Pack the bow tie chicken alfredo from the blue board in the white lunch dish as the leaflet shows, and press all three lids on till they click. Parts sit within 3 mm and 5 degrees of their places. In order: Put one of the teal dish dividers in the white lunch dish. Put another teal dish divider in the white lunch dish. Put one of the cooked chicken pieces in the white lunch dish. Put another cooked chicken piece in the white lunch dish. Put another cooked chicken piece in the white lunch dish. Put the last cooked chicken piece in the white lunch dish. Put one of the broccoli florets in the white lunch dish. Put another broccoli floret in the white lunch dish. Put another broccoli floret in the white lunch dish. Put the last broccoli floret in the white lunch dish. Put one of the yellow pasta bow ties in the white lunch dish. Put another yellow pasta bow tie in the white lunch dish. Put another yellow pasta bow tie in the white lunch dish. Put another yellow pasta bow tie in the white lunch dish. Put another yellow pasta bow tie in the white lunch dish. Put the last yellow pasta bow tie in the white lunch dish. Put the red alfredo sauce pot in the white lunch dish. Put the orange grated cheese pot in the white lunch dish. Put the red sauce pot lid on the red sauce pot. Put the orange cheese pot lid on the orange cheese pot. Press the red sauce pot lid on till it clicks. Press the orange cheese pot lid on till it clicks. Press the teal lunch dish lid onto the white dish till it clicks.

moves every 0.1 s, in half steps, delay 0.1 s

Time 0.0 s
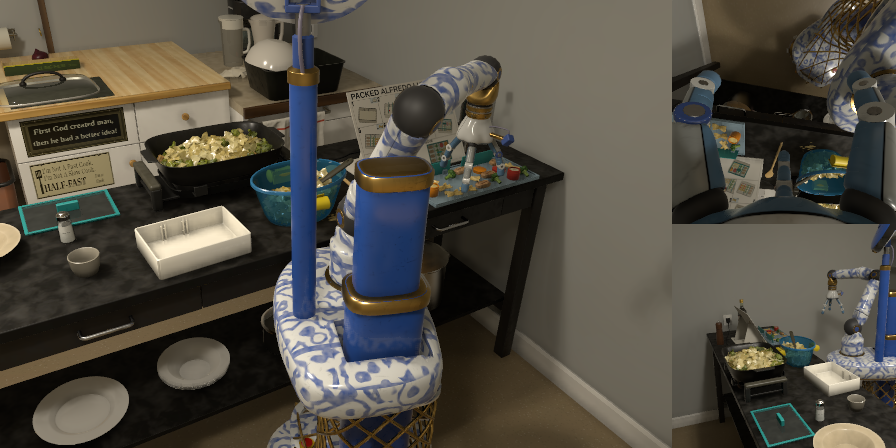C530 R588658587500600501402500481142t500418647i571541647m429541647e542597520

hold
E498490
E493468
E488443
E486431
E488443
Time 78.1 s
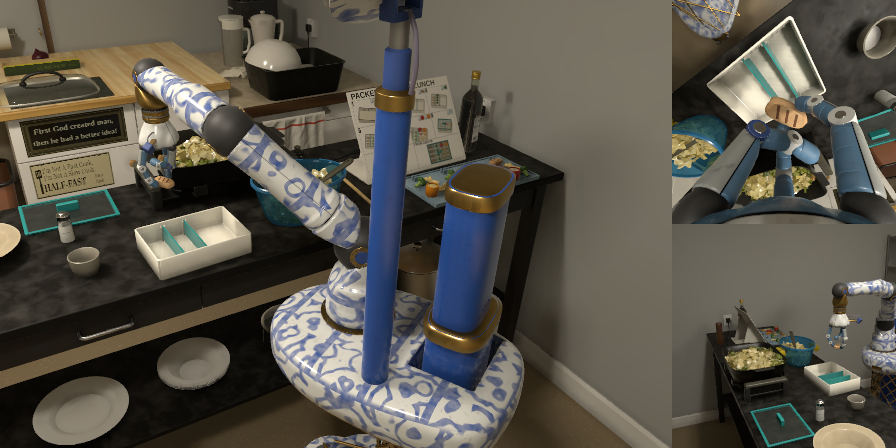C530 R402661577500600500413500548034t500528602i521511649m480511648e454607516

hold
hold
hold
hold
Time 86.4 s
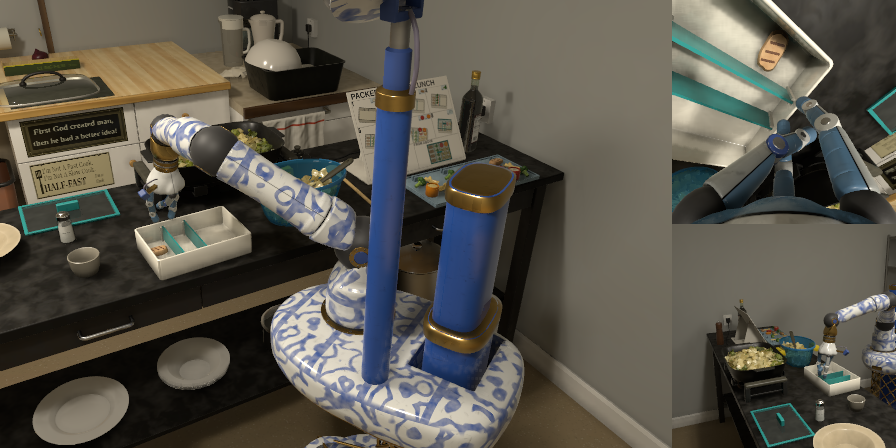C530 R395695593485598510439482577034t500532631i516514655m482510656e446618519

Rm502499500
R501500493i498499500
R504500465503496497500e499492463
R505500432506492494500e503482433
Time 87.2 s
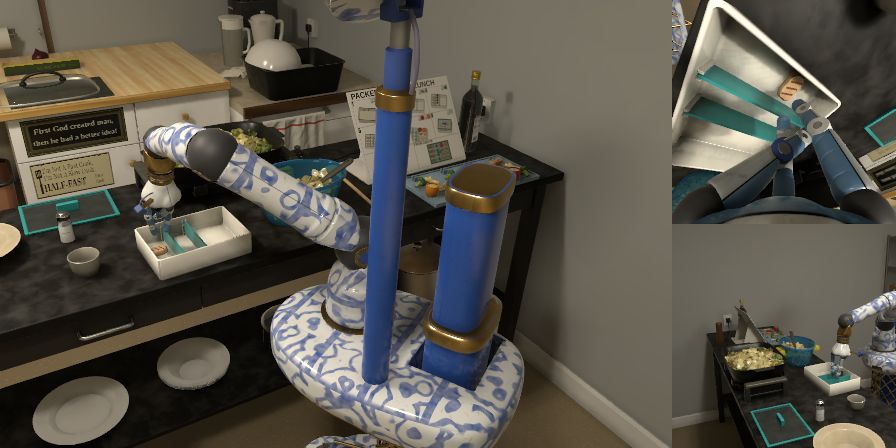C530 R397700573487598513434481573030t500534630i513512655m485508655e448614501

R500566497
R500544503
R497520509
R492506517
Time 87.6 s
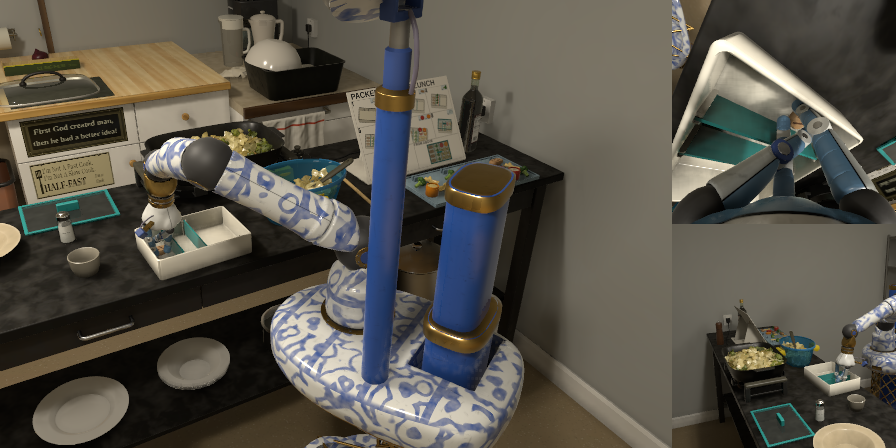C530 R397710573488598513434482573030t500534630i513512655m485508655e445618502

R488500521
R488498524
R488500524
R489500523m499500500
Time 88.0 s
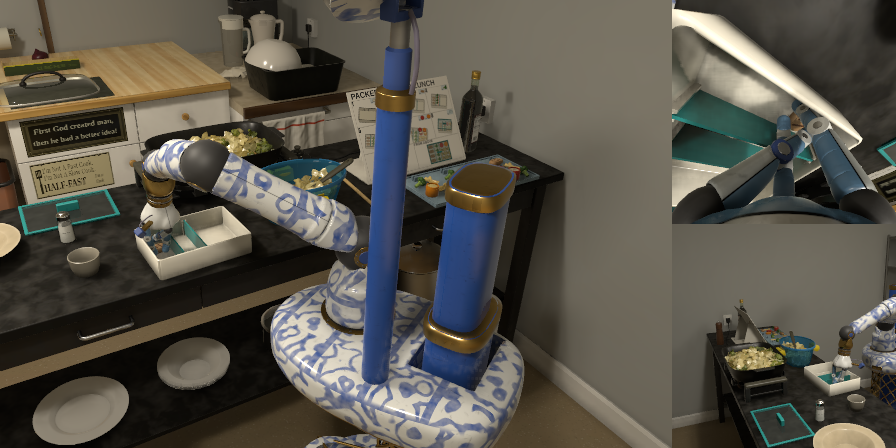C530 R394710578488598512434483573029t500534630i513512655m486508655e444620507

R492498517
R495498511
R497500506m497501501
R500496503m496501501
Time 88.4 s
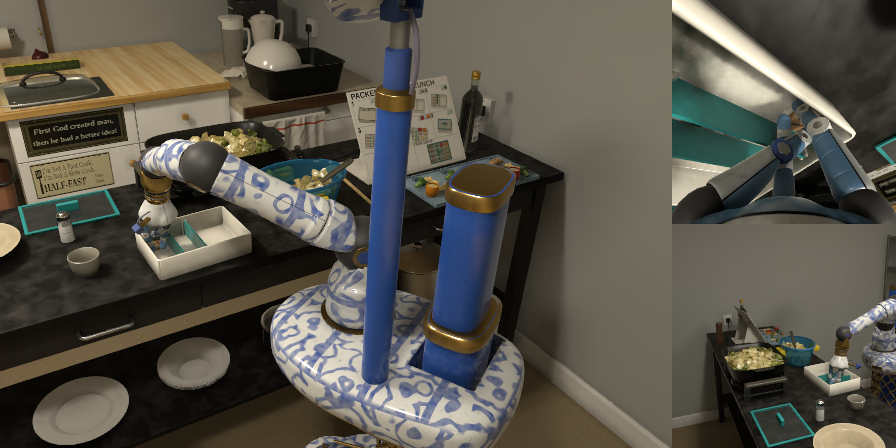C530 R392710581488598513434482573028t500534630i513512655m487507655e443622509

R503468497m496501501e507488490
R506440497m496500501e514476486
R502430516m498500500
R495438545m501500500
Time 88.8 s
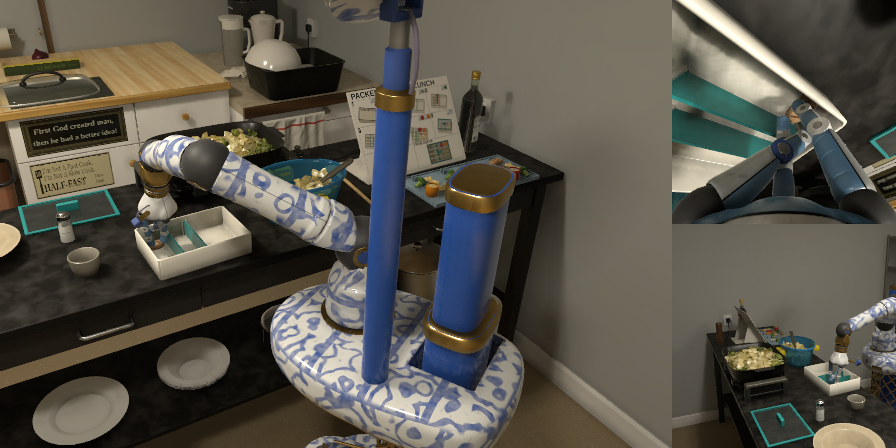C530 R393702581487598513434482572031t500534630i513512655m483508656e445618508

R491464575
R491488589
R493500579
R495500557
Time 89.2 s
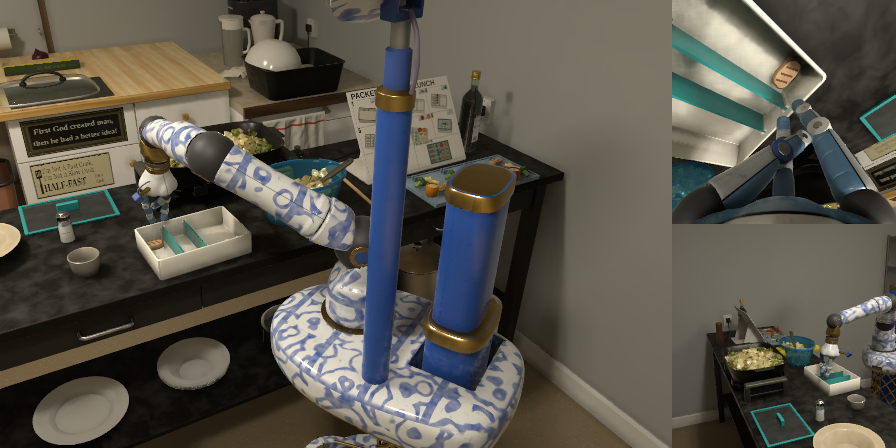C530 R391695596488599512434483573031t500534630i513512655m484508656e444623523

R498500528
hold
hold
hold
